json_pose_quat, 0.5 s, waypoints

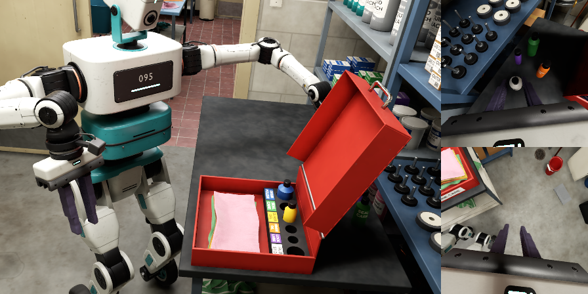R 434 -351 177, 17 3 -98, 21 -98 0, 32. L 598 457 92, 57 -5 -82, -8 -100 0, 40. Base. Camera 1078 -620 780, -60 62 -51, 68 73 9
{"right": {"position": [0.434, -0.351, 0.177], "rotation": [0.007, -0.990, -0.106, -0.089], "gripper": 0.032}, "left": {"position": [0.598, 0.457, 0.092], "rotation": [0.012, 0.952, -0.037, 0.302], "gripper": 0.040}, "base": [0.000, 0.000, 0.000]}

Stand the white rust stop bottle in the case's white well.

{"right": {"position": [0.434, -0.352, 0.177], "rotation": [0.008, -0.990, -0.107, -0.090]}, "left": {"position": [0.614, 0.455, 0.071], "rotation": [0.011, 0.953, -0.040, 0.301]}}
